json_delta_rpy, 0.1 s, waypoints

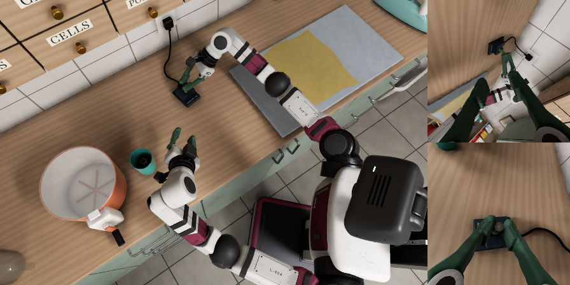R 609 -381 79, 55 43 -71, 61 -79 -1, 12. L 544 -139 183, 21 -83 -52, 84 -12 54, 34. Camera 391 148 960, 8 -35 -93, -98 -20 -1

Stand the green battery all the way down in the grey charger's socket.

{"right": {"position": {"x": 0.0, "y": -0.4, "z": -7.5}, "rotation": {"roll": -0.1, "pitch": -0.1, "yaw": 0.3}, "grip": 0.06}, "left": {"position": {"x": 0.1, "y": -0.6, "z": -0.8}, "rotation": {"roll": 0.2, "pitch": -0.6, "yaw": -0.4}}}
